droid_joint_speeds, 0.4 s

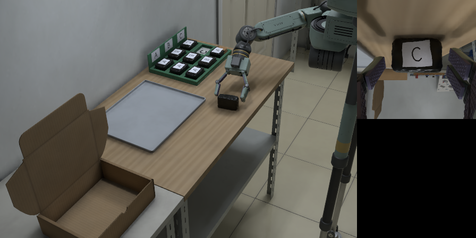R joints 83 89 -98 133 -49 53 114, 535 97 45, -10 80 -58, -99 -13 0, 89. Torso joints 621. Base. Camera -66 1415 999, 43 -68 -59, -86 -50 -5

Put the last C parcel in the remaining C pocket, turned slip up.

[0.00, -0.03, -0.06, -0.01, -0.02, -0.01, -0.05, 0.25, 0.000, 0.000, 0.000, 0.000]
